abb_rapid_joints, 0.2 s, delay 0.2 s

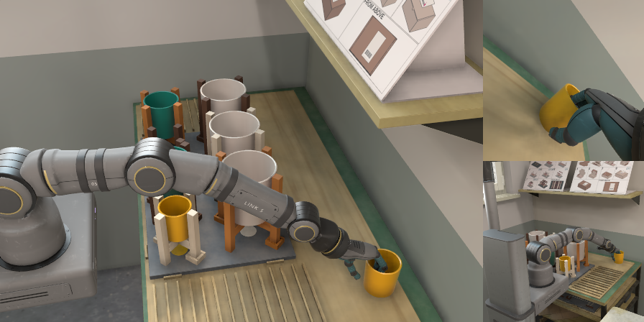R joints 10 76 -5 45 6 9 1, 735 -140 47, 21 -5 -98, 94 -25 22, 24, tips 13 21 104, 20 58 105, 6 58 106. Torso joints 588. Base. Camera 308 -850 929, 17 79 -59, 98 -22 -1
MoveAbsJ [10.1,76.4,-5.5,45.0,5.9,9.1,0.5], vmax, fine, tool0;
g_MoveTo 23.5;
Set_thumb [13.0,21.5,104.2];
Set_index [19.8,57.6,105.4];
Set_middle [5.6,57.6,105.8];
Set_torso [588.5];
Set_base [0.0,0.0,0.0];

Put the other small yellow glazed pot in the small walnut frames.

MoveAbsJ [10.1,76.5,-5.5,44.9,5.9,9.2,0.6], vmax, fine, tool0;
g_MoveTo 13.4;
Set_thumb [13.0,26.5,104.2];
Set_index [19.8,52.4,105.4];
Set_middle [5.6,51.6,104.8];
